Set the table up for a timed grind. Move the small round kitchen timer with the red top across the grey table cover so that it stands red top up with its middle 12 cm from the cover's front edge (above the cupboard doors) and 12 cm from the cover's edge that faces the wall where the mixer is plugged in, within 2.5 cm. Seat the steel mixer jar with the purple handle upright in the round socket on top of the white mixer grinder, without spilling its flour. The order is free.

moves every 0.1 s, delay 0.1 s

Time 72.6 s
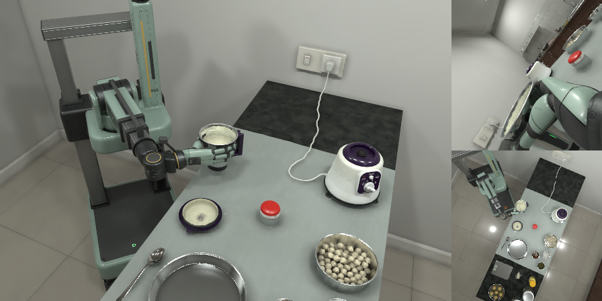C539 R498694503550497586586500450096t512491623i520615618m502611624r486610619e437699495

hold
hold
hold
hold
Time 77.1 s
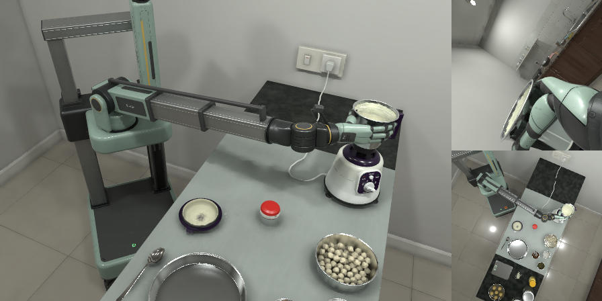C539 R614655482566497575575500434096t512491623i520615618m502611624r486610619e540665476

R499502501
R500506502
R501509502
R500510501
R499510500
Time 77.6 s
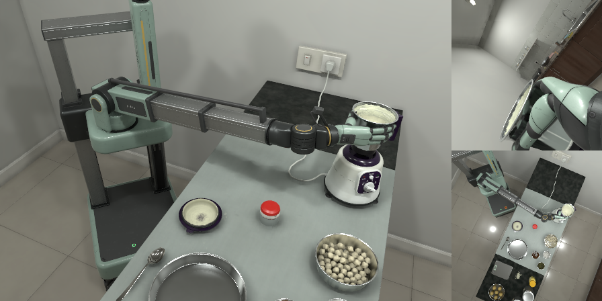C539 R615657482566497575575500434096t512491623i520615618m502611624r486610619e540667477

R498510499
R497509497
R495508496
R495504496
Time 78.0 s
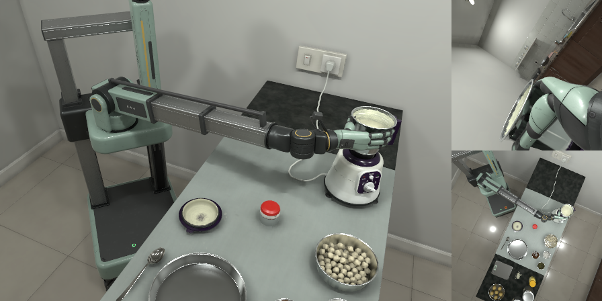C539 R615662482566497575575500434096t512491623i520615618m502611624r486610619e540671477

R496501497
R498500499
hold
hold
